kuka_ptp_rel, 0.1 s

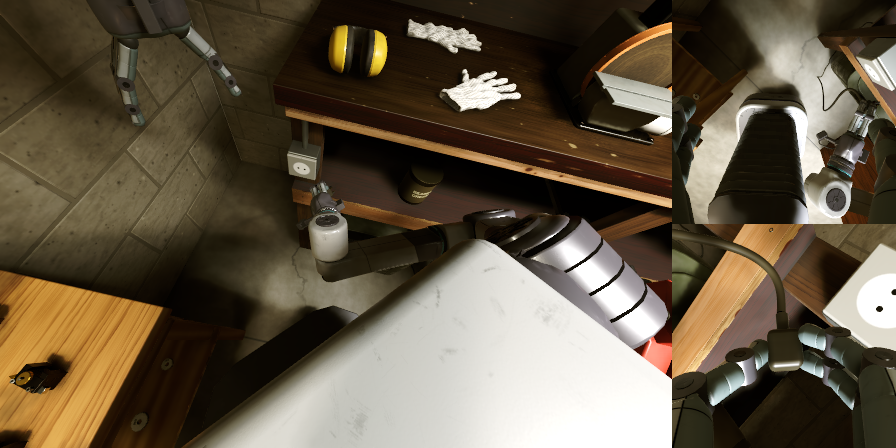R joints 19 51 -62 134 -26 -101 63, 459 -279 115, 67 -45 -58, 72 22 66, 19, tips 0 -18 144, 12 19 146, -12 18 146. L joints 151 0 -120 84 144 -76 153, 563 -58 409, 0 0 -100, 0 -100 0, 126, tips 0 75 145, 12 -74 147, -12 -74 147. Torso joints 181. Camera 167 -44 657, 33 -34 -88, -55 -83 12

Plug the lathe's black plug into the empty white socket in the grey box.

R: PTP_REL {A1 2.31, A2 -1.47, A3 -1.51, A4 -0.15, A5 1.27, A6 -1.33, A7 -6.17}
R: GRIP(4.6)
